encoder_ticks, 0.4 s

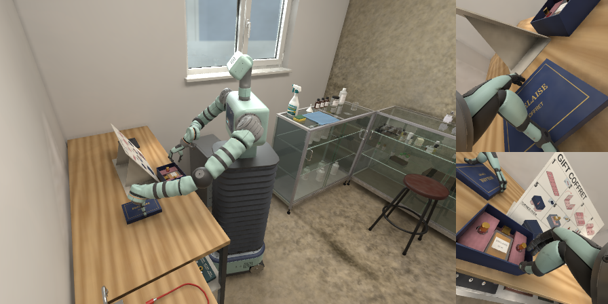R joints 37 30 -60 122 45 -116 110, 388 -53 97, 8 0 -100, 100 6 8, 24, tips 13 21 105, 18 58 105, 4 58 105. L joints 49 35 -43 46 114 -71 -52, 564 233 14, 0 0 -100, -35 94 0, 81, tips 13 31 89, 18 -110 90, 4 -111 91. Torso joints 349. Base. Camera 345 1128 864, -20 -83 -51, -98 20 5
2474,2391,1363,3440,2563,727,3302,24,13,21,105,18,58,105,4,58,105,2610,2449,1559,2572,3345,1242,1460,81,13,31,89,18,-110,90,4,-111,91,349,0,0,2048

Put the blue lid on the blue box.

2474,2391,1363,3439,2563,728,3302,24,13,21,105,18,59,105,4,57,105,2610,2444,1560,2563,3343,1245,1453,81,13,31,89,18,-110,89,4,-111,91,349,0,0,2048
